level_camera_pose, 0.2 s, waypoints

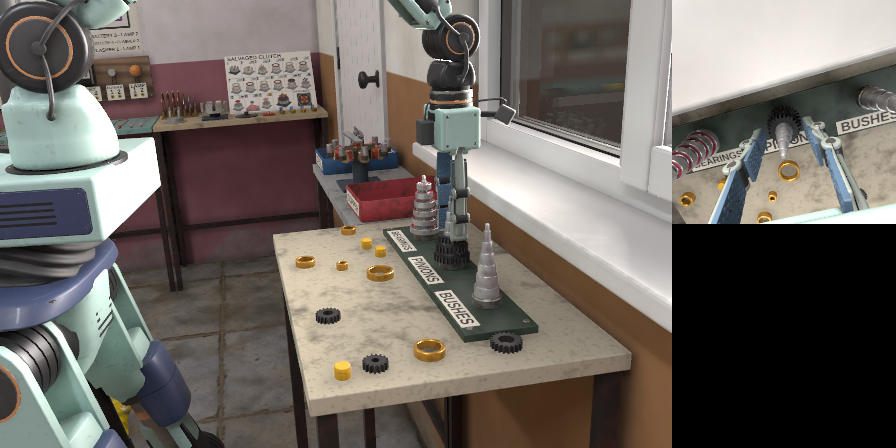R 164 317 976, 0 100 0, 15 0 -99, 55. Base. Camera 1206, -2 30 95, 100 6 0
R541579494500600500515500401055 B500500500

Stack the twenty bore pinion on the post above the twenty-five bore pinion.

R541571494500600500505500400055
